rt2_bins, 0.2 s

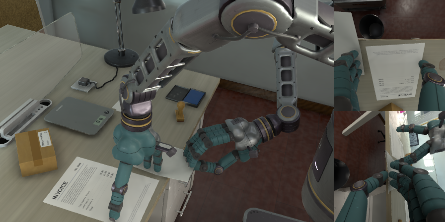R 547 52 26, 77 51 -38, 47 -5 88, 0, tips 0 -18 232, 37 14 235, 0 10 235, -37 14 235. L 700 235 33, 0 6 -100, 7 100 6, 202, tips 0 119 232, 37 -117 234, 0 -117 235, -37 -117 234. Camera 421 987 923, 20 -78 -60, -95 -30 7

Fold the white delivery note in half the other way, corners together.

0 127 128 127 128 128 128 255 128 130 128 128 126 128 128 127 128 128 125 128 128 128 128 128 128 128 0 128 128 128 128 128 128 128 128 128 128 128 128
